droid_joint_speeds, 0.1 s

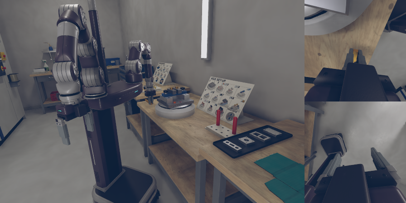R joints 54 14 24 104 0 38 -54, 268 -478 256, 0 0 -100, 0 -100 0, 94. L joints 99 31 52 93 3 5 -140, 14 483 43, 1 -1 -100, -62 -78 0, 15. Torso joints 729. Base. Camera 783 -824 537, -48 83 -30, 87 48 -6

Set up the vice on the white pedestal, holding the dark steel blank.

[0.00, -0.01, 0.00, 0.01, 0.00, 0.00, 0.00, 0.00, -0.40, -0.67, -0.14, 0.54, -0.05, 0.27, 0.46, 1.00, 0.000, 0.000, 0.000, 0.00]
